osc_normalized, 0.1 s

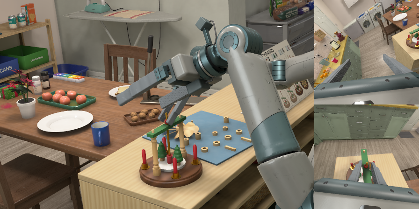R 712 19 205, 29 65 -71, 91 -40 0, 35. L 460 554 491, 86 1 -52, -21 -91 -36, 128. Base. Camera -105 1473 876, 47 -81 -35, -88 -47 -9

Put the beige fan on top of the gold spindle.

[-0.007, -0.019, 0.018, 0.000, 0.000, 0.000, 0.45, 0.000, 0.000, 0.000, 0.000, 0.000, 0.000, -1.00, 0.000, 0.000, 0.000]
